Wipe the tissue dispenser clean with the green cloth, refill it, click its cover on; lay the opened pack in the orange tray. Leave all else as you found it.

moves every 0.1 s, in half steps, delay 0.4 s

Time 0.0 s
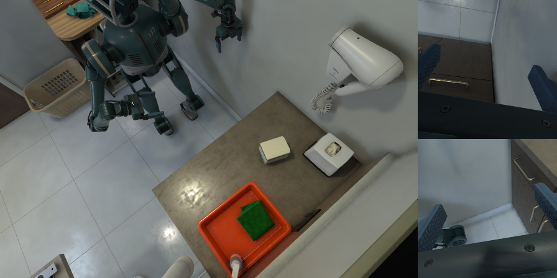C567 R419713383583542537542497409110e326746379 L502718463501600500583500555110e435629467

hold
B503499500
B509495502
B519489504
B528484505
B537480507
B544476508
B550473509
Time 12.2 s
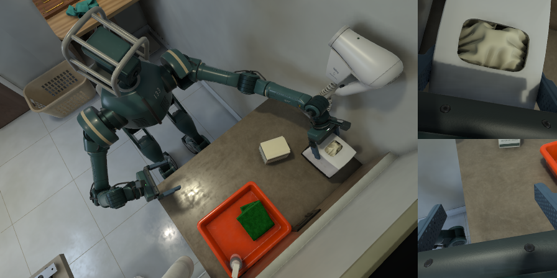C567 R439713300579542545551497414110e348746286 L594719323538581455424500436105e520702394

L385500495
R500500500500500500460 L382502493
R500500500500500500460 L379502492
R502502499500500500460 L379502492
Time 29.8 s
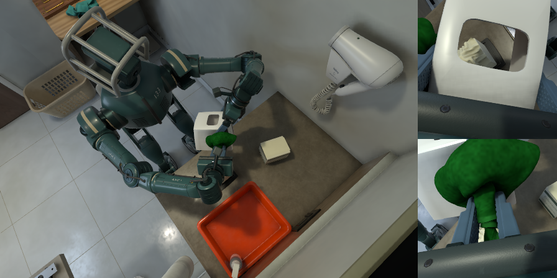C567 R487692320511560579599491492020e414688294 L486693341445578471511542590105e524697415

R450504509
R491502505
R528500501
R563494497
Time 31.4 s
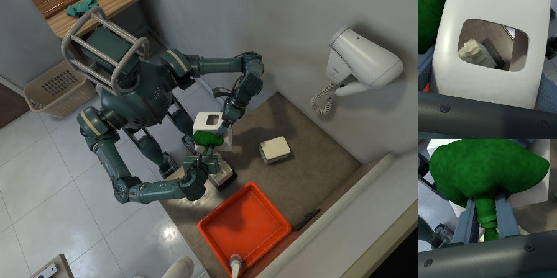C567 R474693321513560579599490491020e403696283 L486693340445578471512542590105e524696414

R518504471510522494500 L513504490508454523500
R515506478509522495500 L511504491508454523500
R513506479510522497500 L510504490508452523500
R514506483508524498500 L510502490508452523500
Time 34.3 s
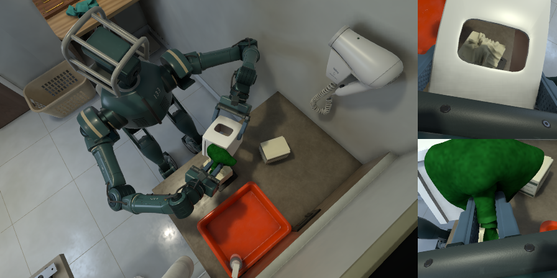C567 R486696307550546574585493447020e393705278 L493695334463562431415507552105e522699436

R459498513501500502500 L501496493497492504500
R486496487503508505500 L506498490501476511500
R506492469503516505500 L509500488507462517500
R516490466501518506500 L508498486510454522500
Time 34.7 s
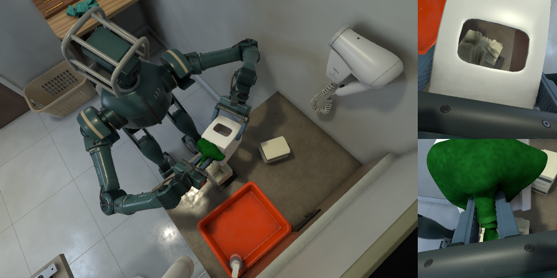C567 R474696314551545573584492446020e383710274 L492695334461563433416506554105e522699435

R518490471501520506500 L508500486511452524500e498482501
R518490479499522507500 L510498485508452523500
R519492480498522508500 L511498483508450523500
R520492482496520509500 L508498482511450524500
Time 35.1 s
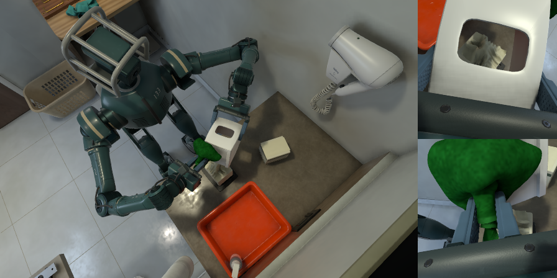C567 R472695310554546570581495441020e379710273 L494695332469562428407497537105e522698436

R523492483495520507500 L510496481511452524500
R527492483492520507500 L509496479509452525500
R533494482490520508500 L509496479508452523500
R547498481490518508500 L510496481510452522500
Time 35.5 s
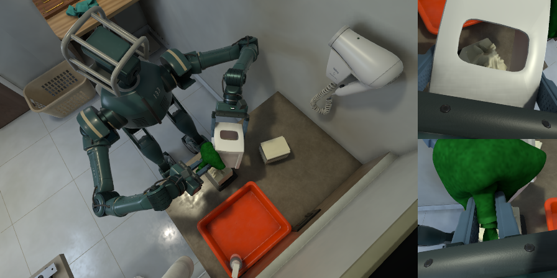C567 R476693305561550562572499430020e379706272 L496694329486563424402478500105e522695435

R552504487491516505500 L511494483509458520500
R522508522494512501500 L507498487505474513500
R482508558
R459504571
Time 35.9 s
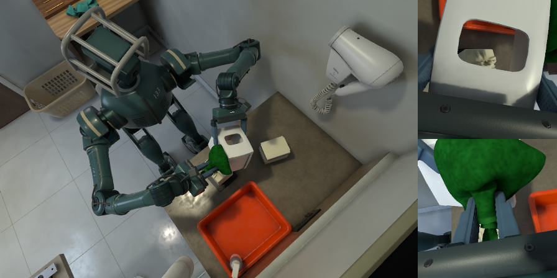C567 R483691302565557550562498422020e382700273 L498694324501568426414463464105e523692427

R461504565
R476506543 L498498497498500501500
R495504516 L500498496
R520500482
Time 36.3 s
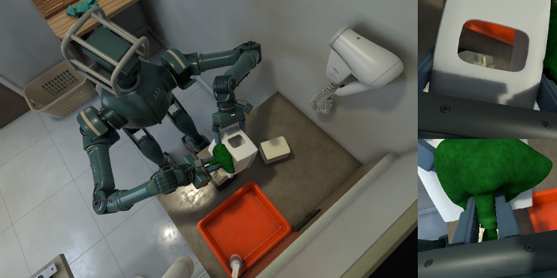C567 R485693308567560543557496418020e384697273 L499694322507571430424458450105e523689421

R539498455
R544498443
R541498445
hold
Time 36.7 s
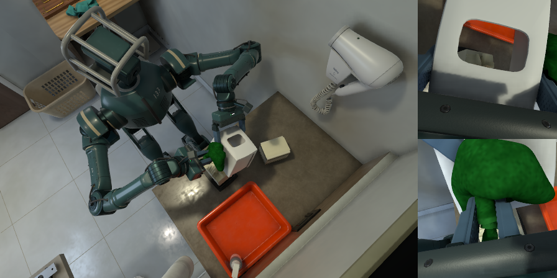C567 R482693311567560543557496418020e382697273 L499693323508571430424458450105e523689422

R501500502
R477502536
R461504561
R456504565e464496488
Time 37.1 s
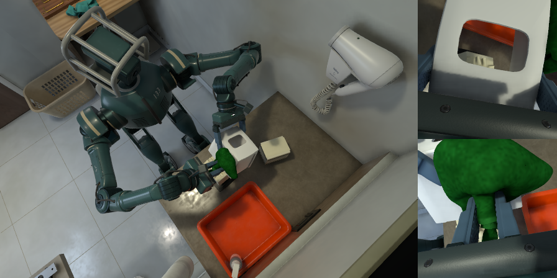C567 R490693302567560545558497419020e387697275 L500694322508571430425458448105e523689421

R459500555501500502500e470488491 L499498498499500503500
R465484524495506503500e478480494 L501494497498488513500e498492501
R476468497488512502500 L502494495499474523500
R486462492482518501500 L503492496501464531500
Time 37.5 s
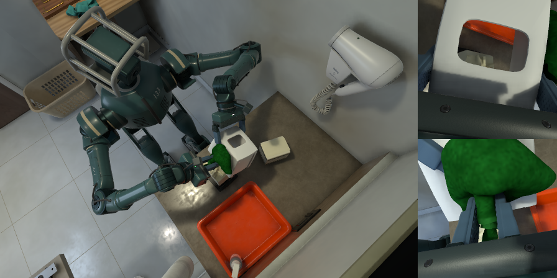C567 R483693311568560543556496417020e381697272 L499694323507571430424458450105e523689421

R494468497478524501500 L503494496503462535500
R500466504473524497500 L503490498503460537500
R504468507470520496500 L503490498503460537500
R509474509468516495500 L507490496503460537500
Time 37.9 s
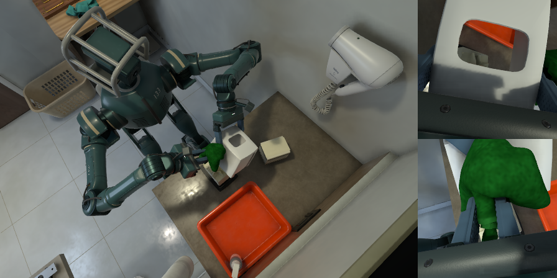C567 R478688312570563534550492414020e378692272 L499692322507572431436450442105e523688421

R514478508463514495500 L506490494503462537500
R517480509460512495500 L509488495503462537500
R523484508460510495500 L509486495500462537500
R533498502463506495500 L509488495500466532500
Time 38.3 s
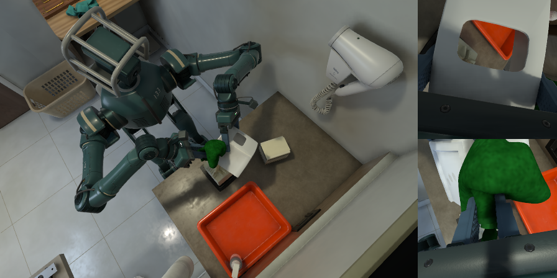C567 R478682313574566510536473411020e378681274 L500691322506575434472438426105e523686418

R537512500470504496500 L507490496500472525500
R517534527483500498500 L503492496500486516500
R493554557
R483558560
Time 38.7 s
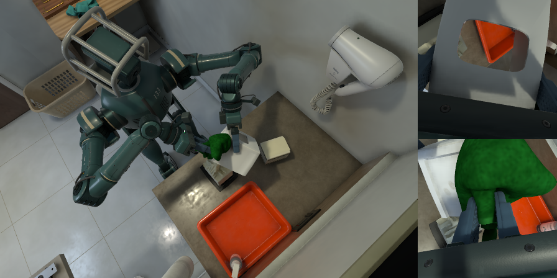C567 R482677314577562485526448419019e383671278 L502689321503578437511437423105e523685416

R489546545
R499522514 L496492500497502502500
R508500486
R517474456
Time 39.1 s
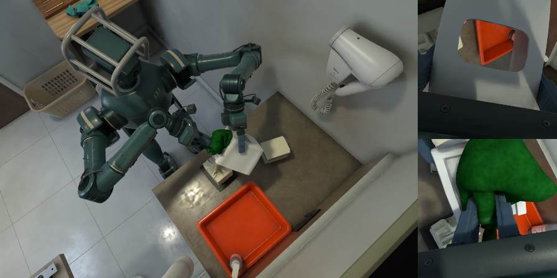C567 R484684321578558478523439424020e388669281 L503688321503579439525440424105e523685414

R524456436498500501500 L491496500
R522458440
R516472455
R507498484
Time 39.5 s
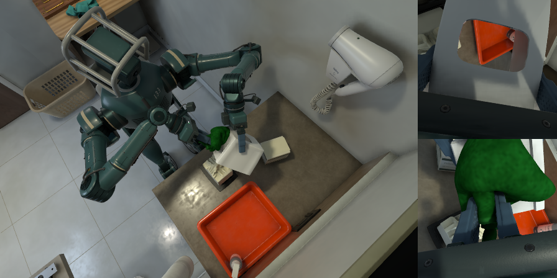C567 R484684321578559479525440424019e389670281 L504688320504578438526439425105e523685415

R497522515
R489544545
R484558562e519500510
R486552553
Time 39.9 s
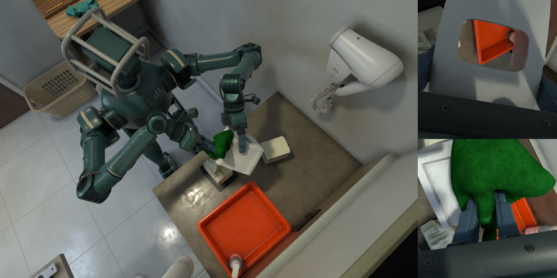C567 R486678313578559479525440424019e387669281 L504688320503579438526440425105e523684414

R488534536
R480512525
R470490517
R467478511
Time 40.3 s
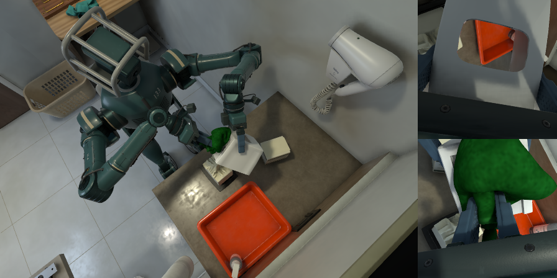C567 R483685322578558477523439425019e389669281 L503688321503579438524440424105e523685415

R468478509
R482486505
R494496501
hold
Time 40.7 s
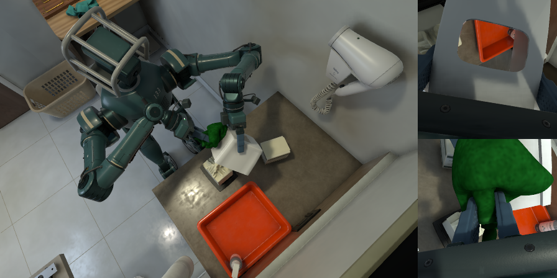C567 R477685327578559478525439424019e388667282 L503687320502578437524439425105e523685415

R500500500497502499500
hold
hold
R508508486502506499500 L513506490503504496500
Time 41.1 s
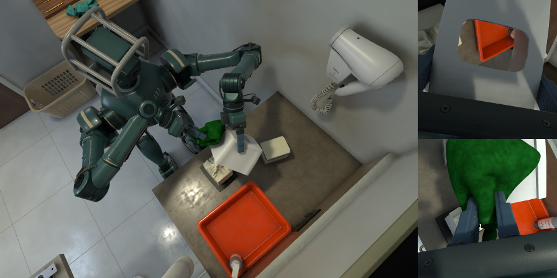C567 R475683328578559478525439424019e387666282 L503688320502578437524439425105e523685415

R517520470506514499500 L529514477504508491500
R531540449515524498500 L551530460505516484500
R543556428521532497500 L570540445505524476500
R548564418523538496500 L583548440509530470500
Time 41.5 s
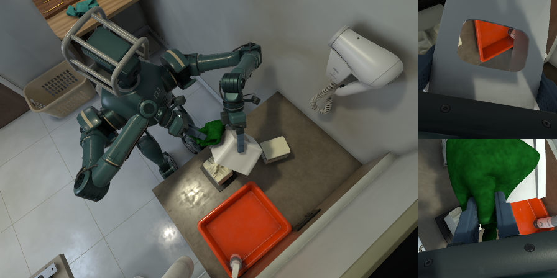C567 R475684327577559477523440424019e387666282 L504688320502578438523439424105e523685414

R549566415526540497500 L586554441508532466500
R549564415528540496500 L585558443509534463500
R551566415528542496500 L587560447511536462500
R551566415528542496500e532538508 L583560452511538462500
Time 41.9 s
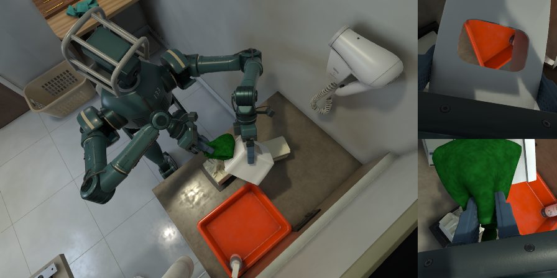C567 R483693315573562470508449414019e389672280 L516695311504581441504441419105e522687409

R550566417525540495500e534536511 L578560459509538463500
R550566417527540494500e536536515 L571562467510538460500
R550566417527542494500e541540521 L564560476510538460500e493512479
R552564416528542496500 L557562487510538460500
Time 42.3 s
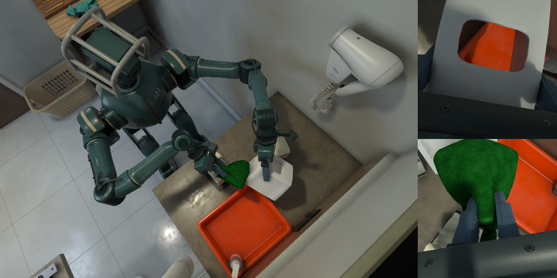C567 R495709295562569463478470407019e396684280 L537709298512584446463454419105e520690397

R549564420525540495500 L548560496510538460500
R543566433520534496500 L534560508511536462500
R534568447516526496500 L526560518509532467500
R523566467511516496500 L513554516506522478500
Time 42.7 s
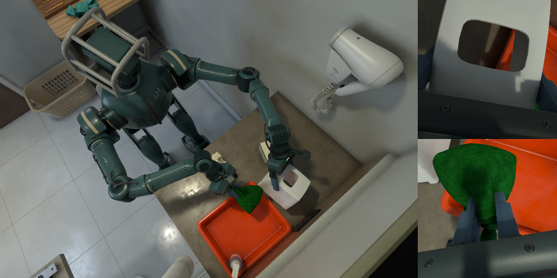C567 R505723279553575460454485412019e402690283 L549721293520583448434473430105e519693392

R515562482505510497500 L507546508503510489500
R510556492 L501532502
R507552496502502499500 L500522500
R504544495 L498512501
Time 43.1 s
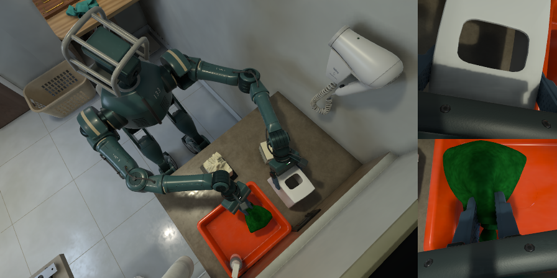C567 R513738266545580460436498423019e413697292 L557734295529581449415497448105e520698394

R503536496 L498506501
R502520499
L500502500
R500500500502504499500
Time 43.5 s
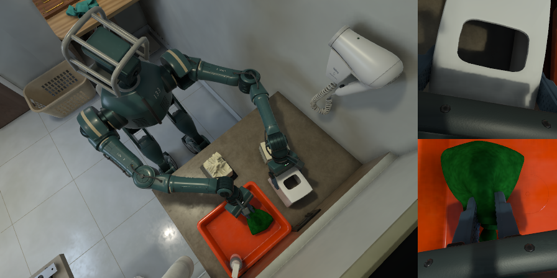C567 R515750264544581461435499424019e416704296 L557741295530581449413500450105e520701396

hold
R500502500502502499500
R502502499502500499540 L500502500500500500510
R502500499502500499540
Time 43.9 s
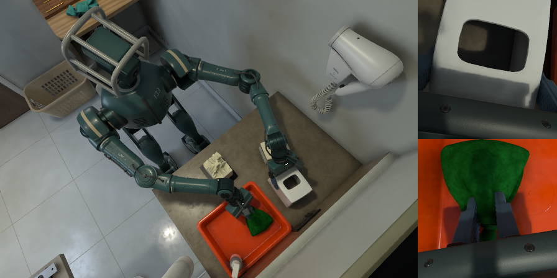C567 R516754263544581461435499424019e417706297 L557741296530580448413500450105e520702396

R500500500500502500540
R500500500500502500540
R501500502500500500535
hold
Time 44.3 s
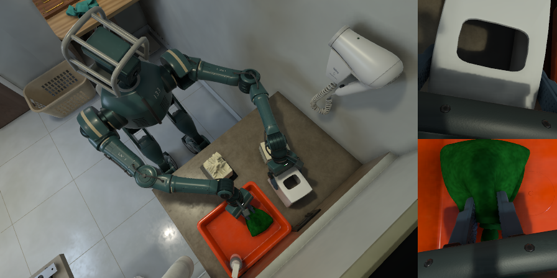C567 R516754263545581461435500424036e417706297 L557741296530580448413500450110e520702396

hold
R499500498
R499498498 L500498500
R498488501 L497492506
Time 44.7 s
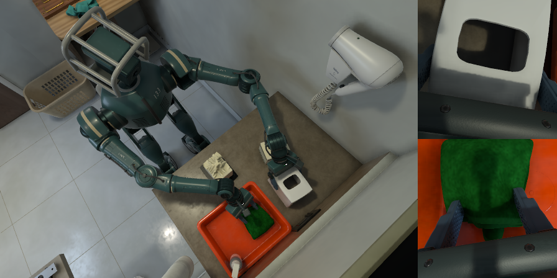C567 R516754264544581461434500424067e417706297 L557741296530580448413500450110e520702396

R497474504 L491482517
R496448505 L484464529
R490426508500502500530 L476450543
R482414521 L468446557502494499500
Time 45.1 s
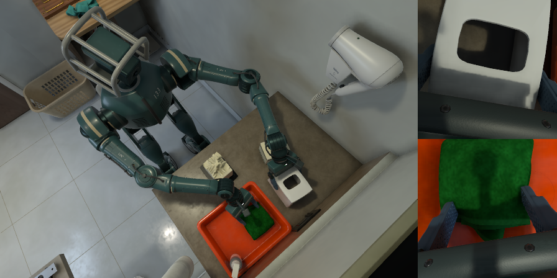C567 R516754263544581461434500425080e417706297 L557741296530580448413500450110e520702396

R470416537499500498500 L460452568502484499500
R455430555497498495500 L453466576500468500500
R444446572494498494500 L449480581500454500500
R436464583493498492500 L455488575500448500500
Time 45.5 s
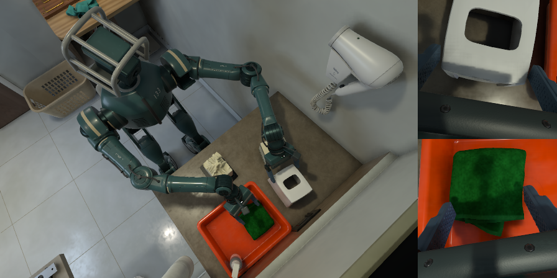C567 R514741265544581461434500425090e415701294 L552733303530580448414500449110e522699403

R433478590493498492500 L467494564500446500500
R430488592493498492500 L473496554502444499500e499484489
R429492594493498492500 L478498547502442499500
R430496592493498492500 L485500536500444500500
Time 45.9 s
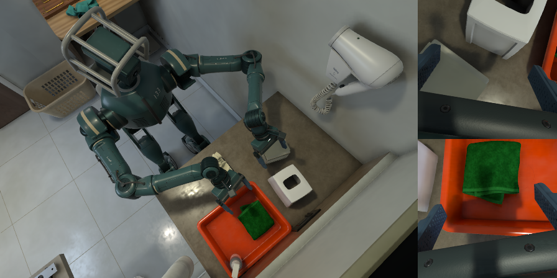C567 R504726278548577458435500424110e406694285 L542726319543580458430500429110e524696415

R430500592494498494500 L494504526500444500500
R432504592494498494500 L504506511502446499500
R436506586493500492500 L512510498502452499500e491492448
R450506567496500493500 L514510492501464497500e491482459
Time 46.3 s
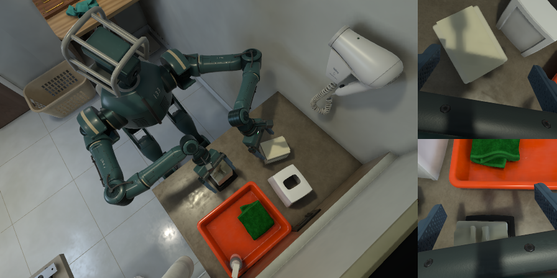C567 R486723300555570454436500423110e397692280 L536725332558579481469500405110e523693413

R468504545498500497500e513482511 L510504494499478498500e494484473
R483504523e508478507 L504502495500490500500e495492487
hold
hold
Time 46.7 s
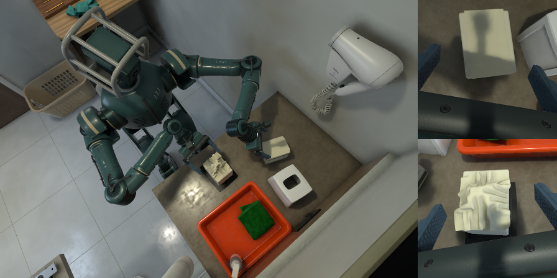C567 R474723316559565452437500423110e398691280 L538726333561579501502500400110e522692405

hold
R501500502
hold
R502506499500502500500 L502506499500498500500
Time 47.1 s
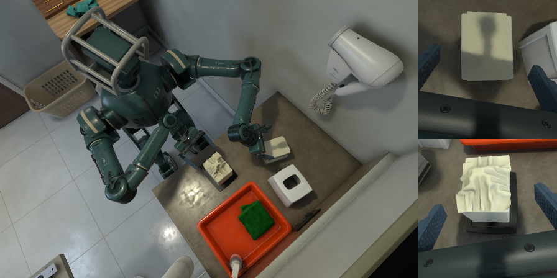C567 R471723320559564451437500423110e400688282 L539727332561579506509500400110e521690401

R508516498501506502500 L503518498501492497500e497494490
R518532495502514503500e522506515 L504536495502484495500e495494478
R527550492506524506500e534498524 L505554493501476490500e490500466
R533560486506526506500e535508526 L510562494501476490500e490506462
R530556481505518504500e525520516 L521554500502482495500e494512481
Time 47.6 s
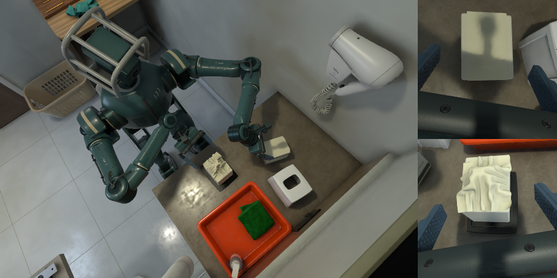C567 R471724320559564451436500423110e400689282 L539727332561579506509500400110e521690401

R526546476504510503500 L528544505499492498500
R522538474 L530538509
R520532478 L528530510500500500500
R516526480 L520522507
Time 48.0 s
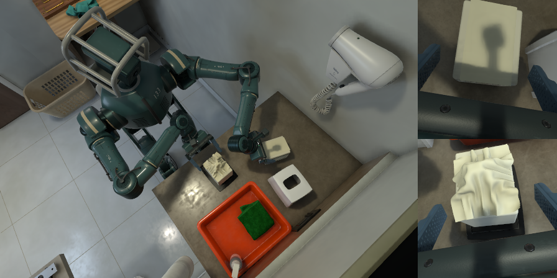C567 R477735318547569445424500435110e408691287 L541739331564575517526500403110e519691394

R510518485 L513512502
R505508493
L500502500
hold
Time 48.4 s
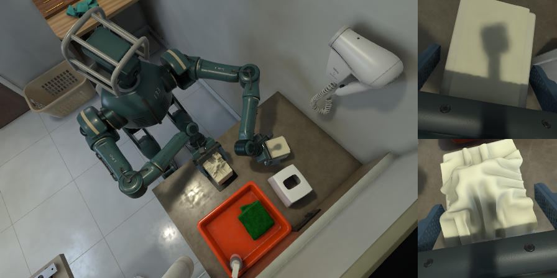C567 R482743314545570444422500437110e408695287 L547746332564575519528500404110e520694395

hold
R500500500500500500468 L500500500500500500468
hold
hold
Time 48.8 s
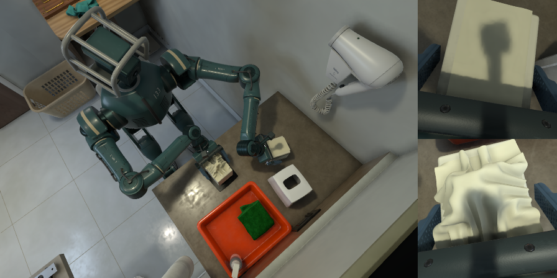C567 R483745311545570444422500437110e408696287 L548748333564575519528500404110e520695396

hold
hold
hold
hold
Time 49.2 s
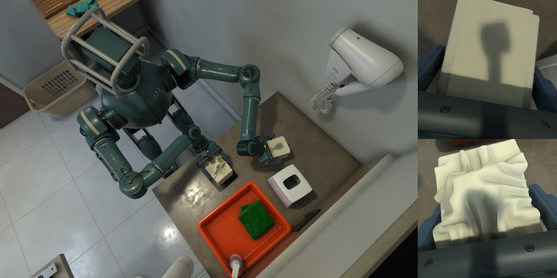C567 R483745311545570444422500437094e408696287 L548748333564575519528500404096e520695396

hold
R498484501500500500494 L500500500500500500494
R497464499
R490442490
R482434476500502500500 L500496500
